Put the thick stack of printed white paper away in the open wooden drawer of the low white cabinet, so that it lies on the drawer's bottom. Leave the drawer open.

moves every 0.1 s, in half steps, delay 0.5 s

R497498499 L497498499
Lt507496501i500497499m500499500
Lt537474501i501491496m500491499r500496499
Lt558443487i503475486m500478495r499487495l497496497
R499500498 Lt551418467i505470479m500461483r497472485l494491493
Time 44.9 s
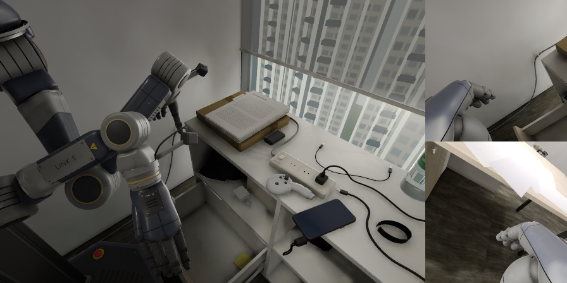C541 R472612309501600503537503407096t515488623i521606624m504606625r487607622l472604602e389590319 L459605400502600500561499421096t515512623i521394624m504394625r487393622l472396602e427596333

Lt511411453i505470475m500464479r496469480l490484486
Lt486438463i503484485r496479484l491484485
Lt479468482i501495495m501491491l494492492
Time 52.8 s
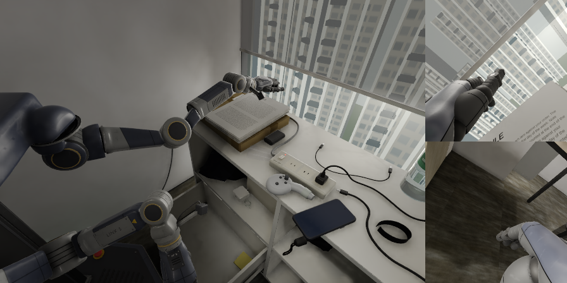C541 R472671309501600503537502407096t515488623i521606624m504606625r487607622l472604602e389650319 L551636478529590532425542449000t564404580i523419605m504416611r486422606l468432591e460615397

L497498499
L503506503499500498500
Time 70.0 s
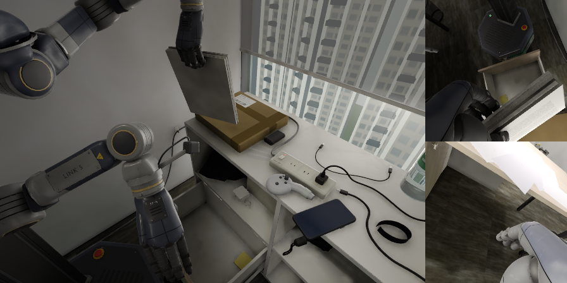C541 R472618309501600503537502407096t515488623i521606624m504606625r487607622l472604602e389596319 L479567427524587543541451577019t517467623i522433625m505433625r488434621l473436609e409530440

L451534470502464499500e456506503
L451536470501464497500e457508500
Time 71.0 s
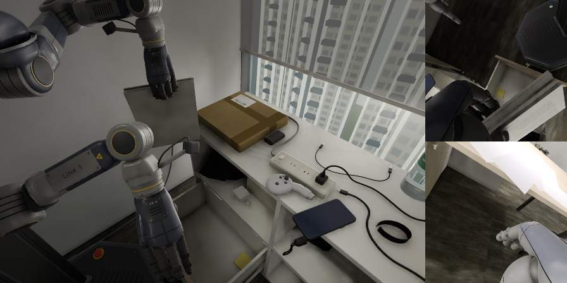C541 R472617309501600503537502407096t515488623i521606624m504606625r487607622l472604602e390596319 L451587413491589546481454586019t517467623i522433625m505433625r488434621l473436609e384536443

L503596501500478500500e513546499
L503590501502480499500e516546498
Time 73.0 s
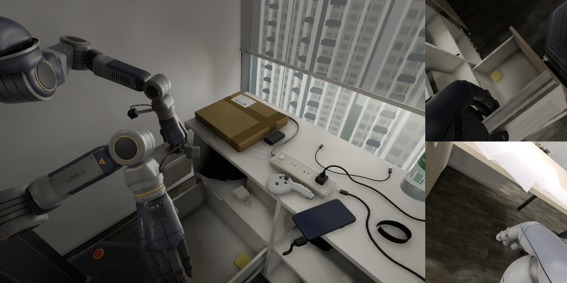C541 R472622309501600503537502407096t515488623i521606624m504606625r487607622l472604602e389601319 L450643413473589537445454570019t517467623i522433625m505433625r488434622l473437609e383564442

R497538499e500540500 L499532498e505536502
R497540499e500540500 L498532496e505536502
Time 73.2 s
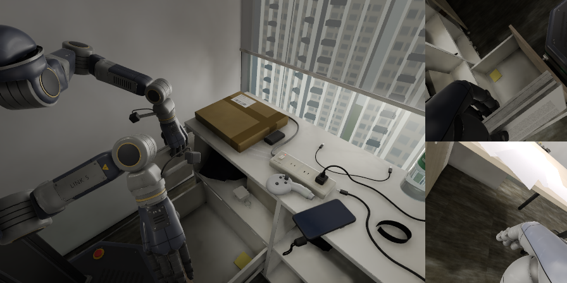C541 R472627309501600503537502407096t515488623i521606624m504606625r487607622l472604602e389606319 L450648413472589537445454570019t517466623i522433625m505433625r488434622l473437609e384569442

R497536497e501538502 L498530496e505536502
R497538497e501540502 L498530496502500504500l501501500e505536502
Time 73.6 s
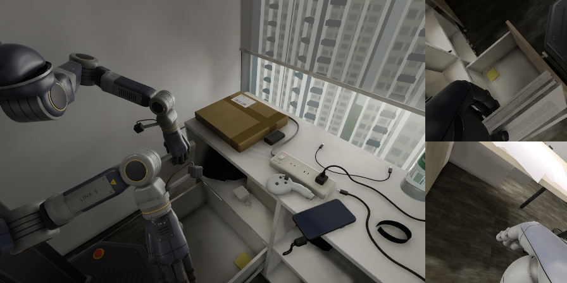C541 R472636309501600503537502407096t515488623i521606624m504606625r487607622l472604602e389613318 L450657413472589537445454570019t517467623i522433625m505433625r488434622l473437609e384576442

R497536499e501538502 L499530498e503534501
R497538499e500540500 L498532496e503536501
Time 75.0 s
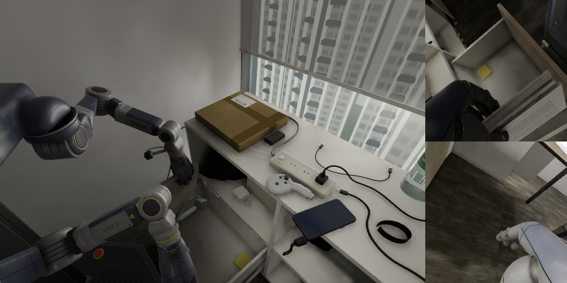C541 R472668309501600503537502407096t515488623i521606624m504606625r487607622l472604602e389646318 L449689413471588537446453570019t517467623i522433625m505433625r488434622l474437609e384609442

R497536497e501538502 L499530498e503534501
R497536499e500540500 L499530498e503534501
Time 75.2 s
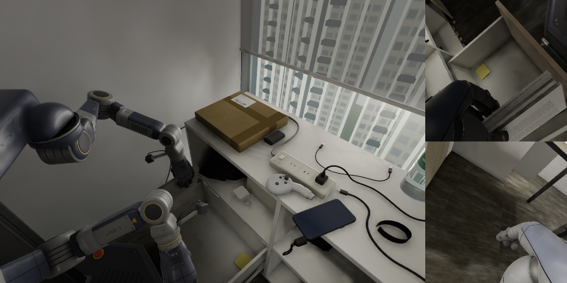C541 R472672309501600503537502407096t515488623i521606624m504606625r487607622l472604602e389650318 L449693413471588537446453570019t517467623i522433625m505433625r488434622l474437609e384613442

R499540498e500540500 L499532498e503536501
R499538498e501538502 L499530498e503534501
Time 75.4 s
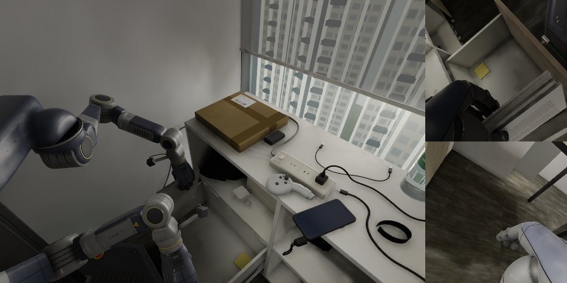C541 R472677309501600503537502407096t515488623i521606624m504606625r487607622l472604602e389655318 L449697413471589537446453570019t517467623i522433625m505433625r488434622l474437609e384618442

R497536499e501538502 L501530497e503534501
R497536499e500540500 L501530497e503534501
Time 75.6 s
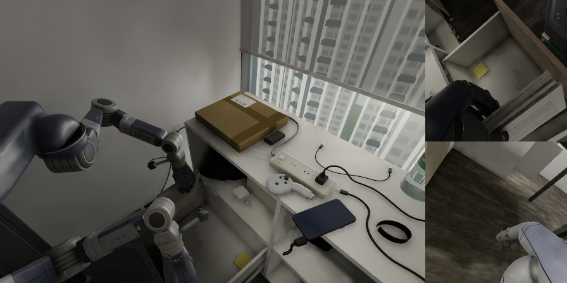C541 R472681309501600503537502407096t515488623i521606624m504606625r487607622l472604602e389659318 L449702413471588537446453570019t517467623i522433625m505433625r488434622l474437609e384622442

R499540498e500540500 L499532498e503534501
R499540498e500540500 L499532498e503534501
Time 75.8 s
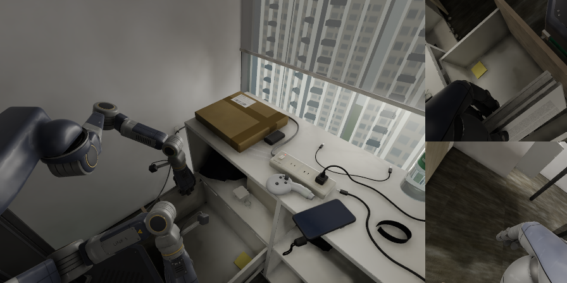C541 R472685309501600503537502407096t515488623i521606624m504606625r487607622l472604602e389663318 L449706413471588537446453570019t517467623i522433625m505433625r488434622l474437609e384626442

R497534499e501538502 L499528498e503532501
R497528499e502536504 L501522497e503530501
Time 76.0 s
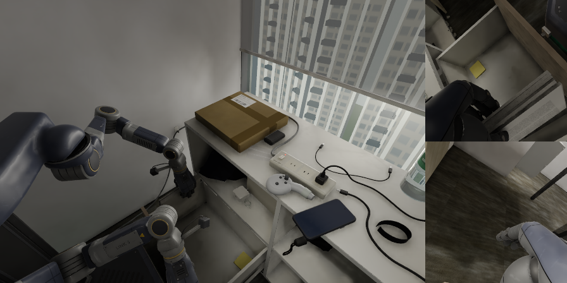C541 R472689309501600503537502407096t515488623i521606624m504606625r487607622l472604602e389667318 L449710413471588537446453570019t517467623i522433625m505433625r488434622l474437609e384631442

R499520498e504528505 L501514497e501524502
R499514498e503518503 L499506498e501516502
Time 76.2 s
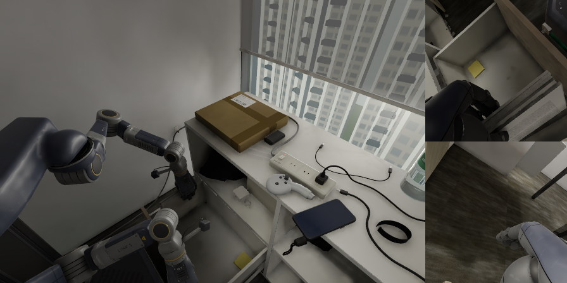C541 R472694309501600503537502407096t515488623i521606624m504606625r487607622l472604602e389672318 L449714413471588537446453570019t517467623i522433625m505433625r488434622l474437609e384635442

L499498498e505504502
L499494498e505498502
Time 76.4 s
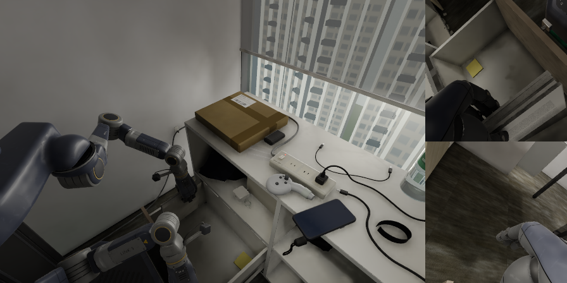C541 R472698309501600503537502407096t515488623i521606624m504606625r487607622l472604602e389676318 L449719413471588537446453570019t517467623i522433625m505433625r488434622l474437609e384639442

Le503496501
L499494498
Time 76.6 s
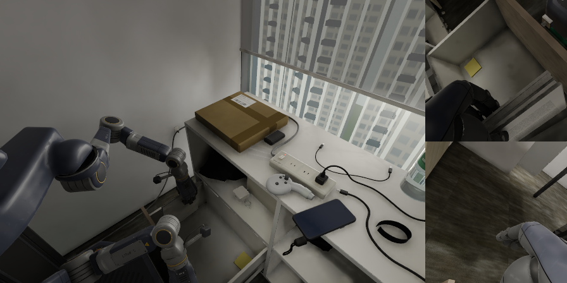C541 R472701309501600503537502407096t515488623i521606624m504606625r487607622l472604602e389680319 L449722413471589537446453570019t517467623i522433625m505433625r488434622l474437609e384643442

hold
Ll502501500
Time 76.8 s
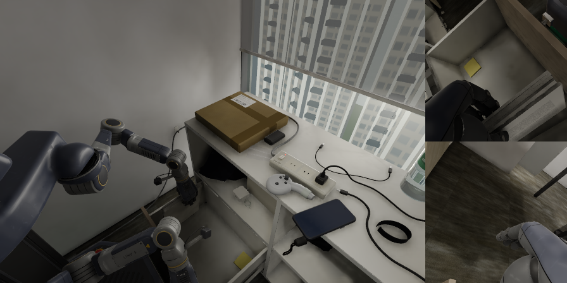C541 R472702309501600503537502407096t515488623i521606624m504606625r487607622l472604602e389681319 L449723413471589537446453570019t517467623i522433625m505433625r488434622l474437609e384644442

L500500500
L498512501
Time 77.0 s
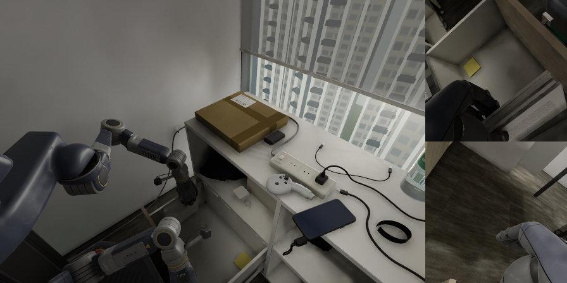C541 R472702309501600503537502407096t515488623i521606624m504606625r487607622l472604602e389681319 L449723413471588537446453570019t517466623i522433625m505433625r488434622l474437609e384644442

L499524503e502512499
L498532505l499500500e501518497
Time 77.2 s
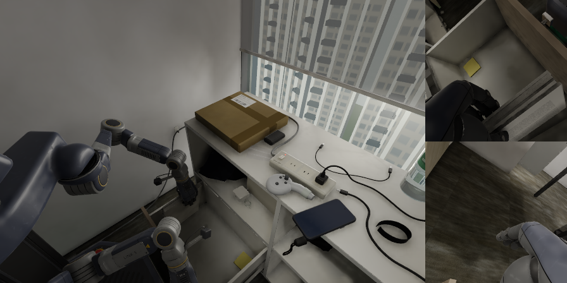C541 R472702309501600503537502407096t515488623i521606624m504606625r487607622l472604602e389681319 L449723413471588537446453570019t517467623i522433625m505433625r488434622l474437609e384644442

L501536502e512518497
L506538493503500503500e521520498
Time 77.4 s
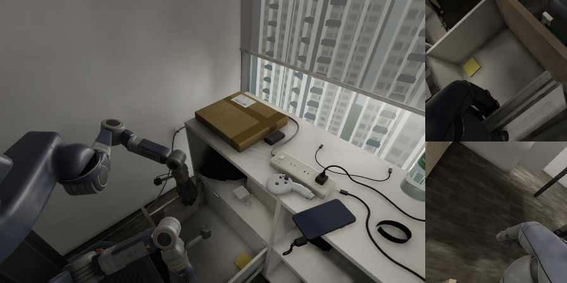C541 R472702309501600503537502407096t515488623i521606624m504606625r487607622l472604602e389681319 L449723413471588537446453570019t517467623i522433625m505433625r488434622l474437609e384644442

L518534482509500505500e547520498
L529530464512502508500e568524496
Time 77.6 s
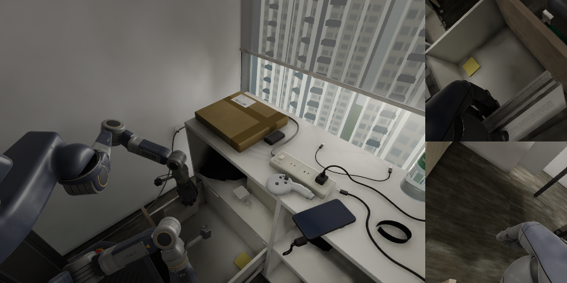C541 R472702309501600503537502407096t515488623i521606624m504606625r487607622l472604602e389681319 L449726413471588537446453570019t517467623i522433625m505433625r488434622l475437609e384646442

L540530449513502510500e591524491
L546532438516500513500e610530479
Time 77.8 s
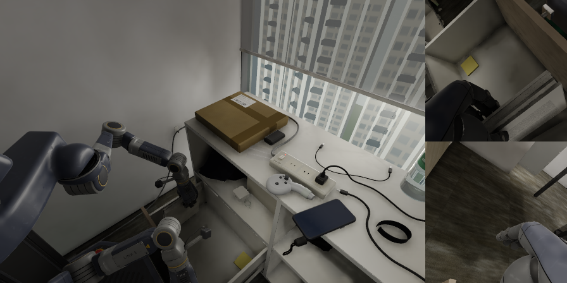C541 R472702309501600503537502407096t515488623i521606624m504606625r487607622l472604602e389681319 L449731414471588536446453570019t517467623i522433625m505433625r488434622l475437609e384648441

L548544437519500514500r500504499l499501500e617536465
L546554438519500514500e614540451
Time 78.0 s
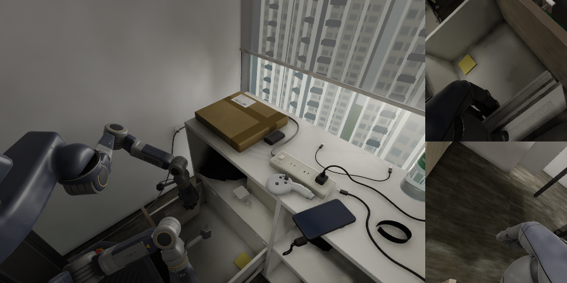C541 R472702309501600503537502407096t515488623i521606624m504606625r487607622l472604602e389681319 L450736413470588537446452569019t517467623i522433625m505433625r488434622l474437609e389651441

L537566444516500513500e598542443
L535570449513500510500e580544437
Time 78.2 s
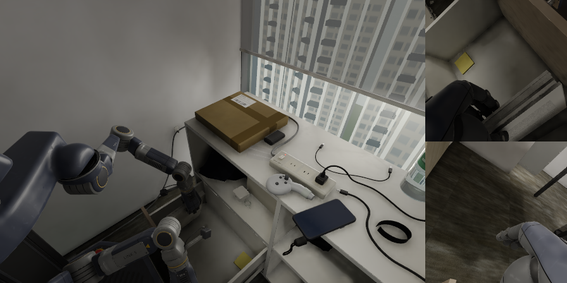C541 R472702309501600503537502407096t515488623i521606624m504606625r487607622l472604602e389681319 L454739409468585541448448568019t517466623i522433625m505433625r488434622l474437609e398654440

L530570457509500507500t502465480i498528490m500514495r500507498l501505499e561540438
L524570464506500504500e543540441
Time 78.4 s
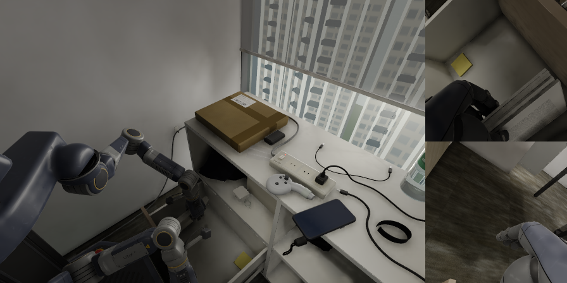C541 R472702308501600503537502407096t515488623i521606624m504606625r487607622l472604602e389681319 L459743402464581546450442564018t517466623i522432625m505433625r488434622l474437609e411658436

L520570470e528536447
L518572475500500496500t502471485i499527490m500514494l502507498e519536451
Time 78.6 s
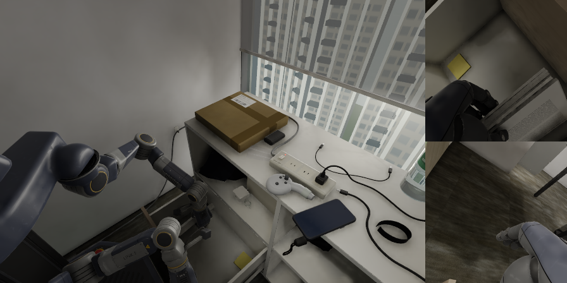C541 R472703308501600503537502407096t515488623i521606624m504606625r487607622l472604602e389681319 L464749396460576551454435560018t517465622i522432625m505432625r488433622l473435609e423662429

L514568481t501486495i500513497m500507498r501504499l501504499e512534454
L511562485t500501501i500499500m500499500r501500500l500502500e507530458
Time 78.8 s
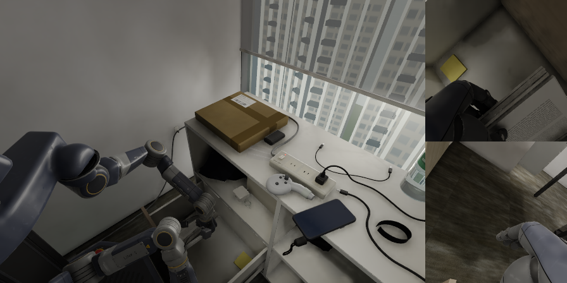C541 R472702309501600503537502407096t515488623i521606624m504606625r487607622l472604602e389681319 L468757390457572555457431557017t517463621i522431626m505431626r488432623l473433610e431667422

L509556490t501502501i500498500m501498500r500499500l500501500
L508552493t501499500i500499500m501499500l500503500
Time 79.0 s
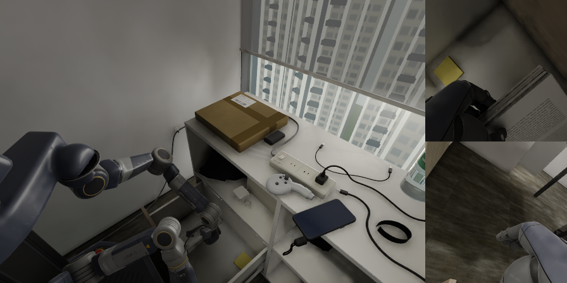C541 R472702309501600503537502407096t515488623i521606624m504606625r487607622l472604602e389681319 L471764386455570556459428556017t516462621i521430626m504431626r487431623l473431610e435671415

L507546495t501499499i500499500m500498500r500498500l501502500
L506542498497500493500t501500500i500499500m500496500r500497499l501501500
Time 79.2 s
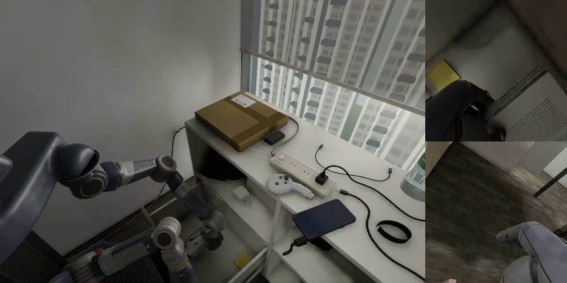C541 R472702309501600503537502407096t515488623i521606624m504606625r487607622l472604602e389681319 L473772384455569556459428556017t515462620i520430626m504431626r487431623l472429610e437675409

L504538500494500492500t500513502i500493499m500490499r500490499l500493499
L503534501494500490500t500510503i500500499m500499499r500498499l500500499
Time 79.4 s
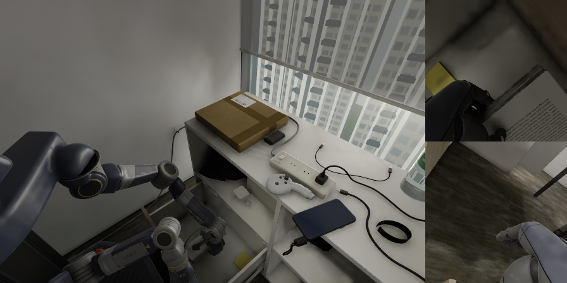C541 R472702309501600503537502407096t515488623i521606624m504606625r487607622l472604602e389681319 L474777382455569557459427555020t515465621i521430626m504431627r487431623l472427610e438676406

L503528501492500490500t499520502i501494498m500494499r500493499l501494499
L502520504492500490500t500507501i501500499m500500499r500499499l501500500
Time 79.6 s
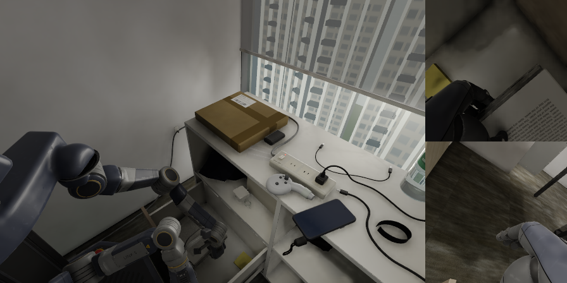C541 R472702309501600503537502407096t515488623i521606624m504606625r487607622l472604602e389681319 L474784381455569557459428555025t515468622i521426627m505429627r487430623l472425610e439680399

L501514502493500492500t500509500i500493499m500493500r500493500l501494500
L499508503495500493500l501498500
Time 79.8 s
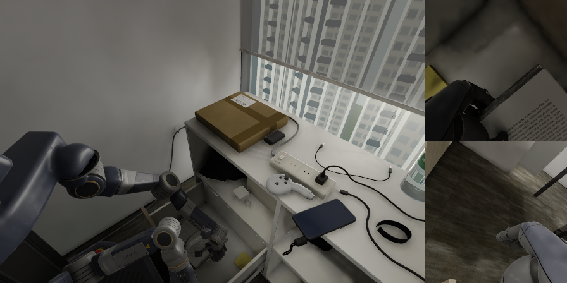C541 R472702309501600503537502407096t515488623i521606624m504606625r487607622l472604602e389681319 L475789381455570556458428556030t516470622i521424627m504427627r487428623l472422610e439682396

L501502502496500495500r501495500l500498500
Li500501500l500501500
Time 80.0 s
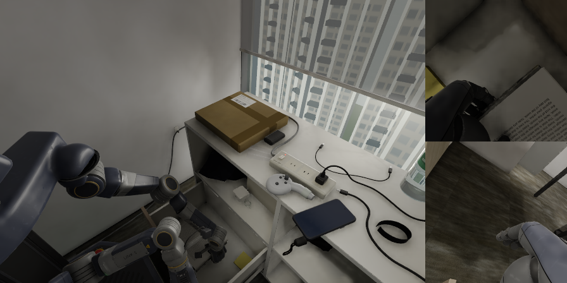C541 R472702309501600503537502407096t515488623i521606624m504606625r487607622l472604602e389681319 L475793380457572554456431557042t515478624i521420626m504424626r487424622l472418609e438684394

Li500503500
Li500504500r500502499l499502501
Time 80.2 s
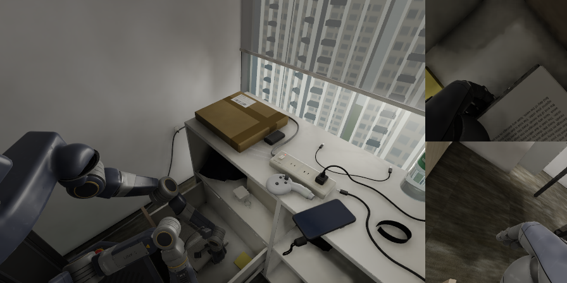C541 R472702309501600503537502407096t515488623i521606624m504606625r487607622l472604602e389681319 L475795381459575552455433559052t515486624i521416625m504422625r487421622l473414609e437685394

Lt500501500i500504501m500499500r500502499
L501496497i500505501
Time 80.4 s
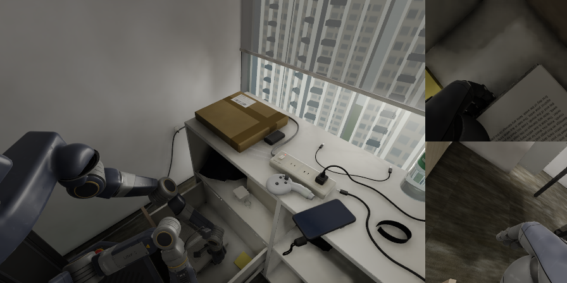C541 R472702309501600503537502407096t515488623i521606624m504606625r487607622l472604602e389681319 L475796381460576551454435560059t515489624i521411624m504418626r487415622l473412609e436685395

L504496494497500497500t500502500i500504501m500498499r500501500l499500500
L507494491496500495500t500502500r500500499l500499500
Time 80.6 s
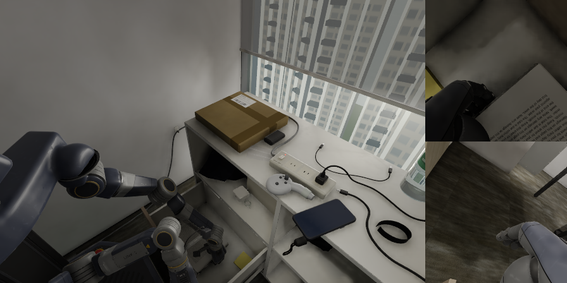C541 R472702309501600503537502407096t515488623i521606624m504606625r487607622l472604602e389681319 L475796381460576551454435561061t515490624i521411624m504417626r488414622l473413609e436685395

L508494488495500493500t500502500m500498500r500499500l500498500
L510492487493500494500t500503500i500501500m500497500r500498500l500497500
L510490487493500494500
L508484488494500496500t500504500i499498500m500497499r500497500l500497499
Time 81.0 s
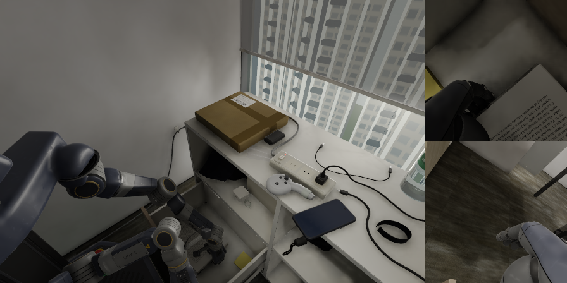C541 R472702309501600503537502407096t515488623i521606624m504606625r487607622l472604602e389681319 L475796381460576551454435561061t515490624i521412625m504416626r488414621l472413609e436685395

L506478489497500497500t500502500i500499500m500499500r500499500l500499500e503490518
L506462493497500497500t500505500i500495500m500496500r500496500l500495498e502482532
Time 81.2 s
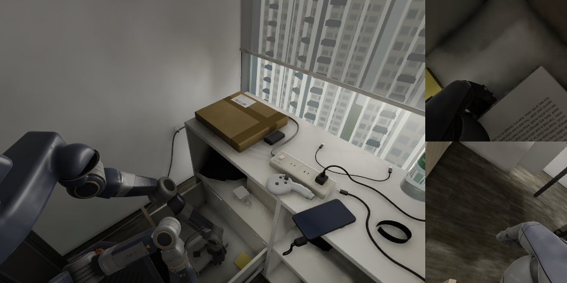C541 R472702309501600503537502407096t515488623i521606624m504606625r487607622l472604602e389681319 L476796380462578550452437562063t515491624i521413625m504414625r488413621l472412609e435685395

L503444497t500502500i500499500m500499500r500499500l500499499
L498430501t500506500i500494500m500495500r500495500l500495498
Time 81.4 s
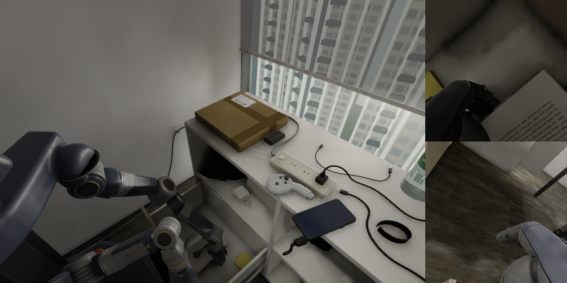C541 R472702309501600503537502407096t515488623i521606624m504606625r487607622l472604602e389681319 L477796378463580548451440563065t515493624i521413625m504412625r488412621l472410609e435685396

L494422507t500501500i500499500m500499500r500499500l500499500
L490410513499500498500t500506500i500494500m500494500r500493500l500495498e482462561
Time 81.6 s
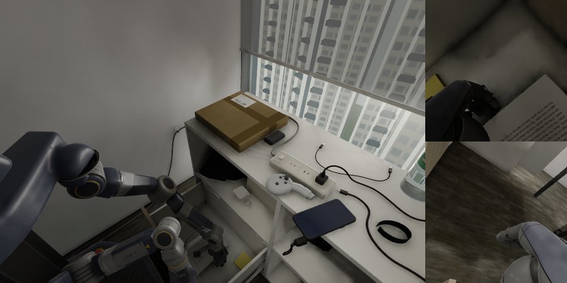C541 R472702309501600503537502407096t515488623i521606624m504606625r487607622l472604602e389681319 L478795377464581546451441564067t515494624i521413625m504412625r488411621l472410609e435685397

L486400519497500499500t500501500i500498500m500498500r500498500l500499500e477456566
L482396520t500507500i500493500m500493500r500493500l500495498e476454562
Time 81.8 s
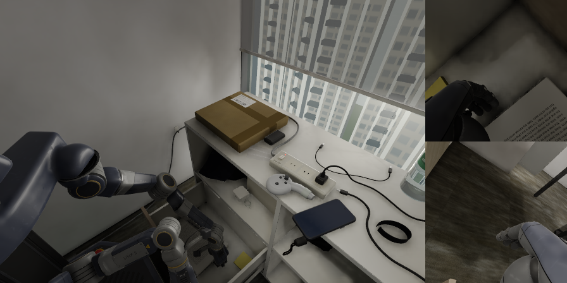C541 R472702309501600503537502407096t515488623i521606624m504606625r487607622l472604602e389680319 L479790376465582545450443565072t515497624i521410625m504409625r488409621l472408608e435682403

L482398520498500501500t500502500i500499500m500498500r500499500l500498499e474454554
L482400520t500506499i500494499m500494500r500494500l500495497e475452549
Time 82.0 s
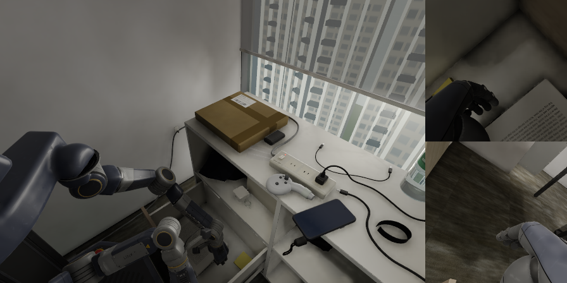C541 R472702309501600503537502407096t515488623i521606624m504606625r487607622l472604602e389681319 L479782376466582545450443565077t515499624i521407625m504407625r487407621l472405607e433679409

L484400519497500499500t500502500i500498500m500498500r500498500l500498499e475452545
L484402519t500506499i500494499m500494500r500493500l499494497
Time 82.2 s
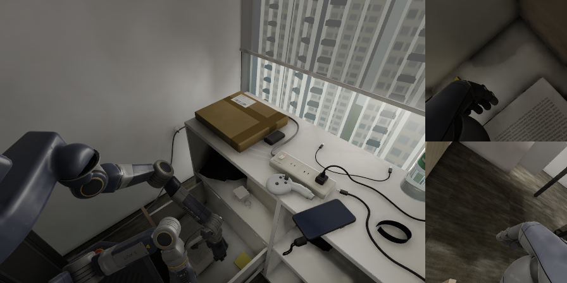C541 R472702309501600503537502407096t515488623i521606624m504606625r487607622l472604602e389680319 L477771378467583544449444566082t515501624i521405626m504405625r487404621l472404607e430674417

L486406519t500501500i500499500m500499500r500499500l499497499
L486422514498500501500t500504499i500496499m500495500r500495500l499495497
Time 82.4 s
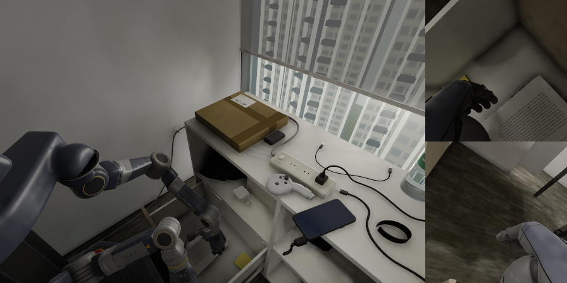C541 R472702309501600503537502407096t515488623i521606624m504606625r487607622l472604602e389681319 L476760380467584544449445566088t515504624i521402626m504402625r487402621l472402606e427669423

L491442510
L494466507r500497500
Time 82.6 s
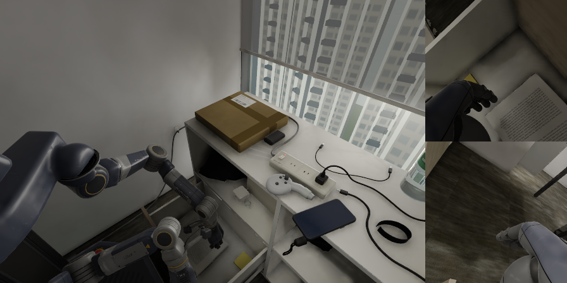C541 R472702309501600503537502407096t515488623i521606624m504606625r487607622l472604602e389681319 L474750383467584543449446567092t515506624i521400625m504400625r487399622l473402606e424663428

hold
L499496498
